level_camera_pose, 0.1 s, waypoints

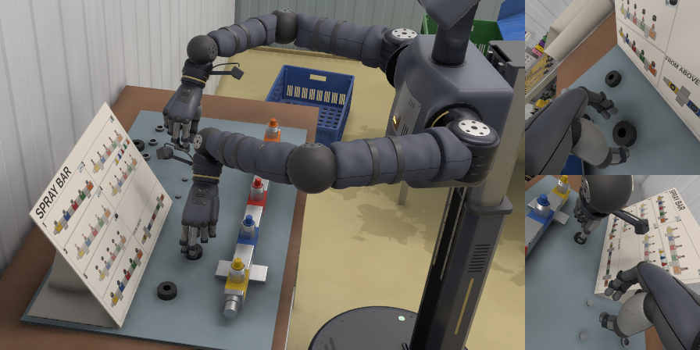R -130 910 1434, 0 100 0, -38 0 -92, 25, tips 15 27 124, 23 67 126, 6 67 125, -10 40 66, -21 39 60. L -97 1016 1189, 1 100 0, 15 0 99, 53, tips 15 -13 125, 23 -81 126, 6 -80 125, -10 -40 66, -22 -39 60. Camera 1063, 3 57 82, 100 -5 0
R467728608500600500462500408025t500500500i500500500m500500500r500500500l500500500 L476754547501600500515500599053t500500500i500500500m500500500r500500500l500500500

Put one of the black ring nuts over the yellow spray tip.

R468728608500600500461500408026t499499500l500500499 L476754547501600500514500599052r500500501l501500500
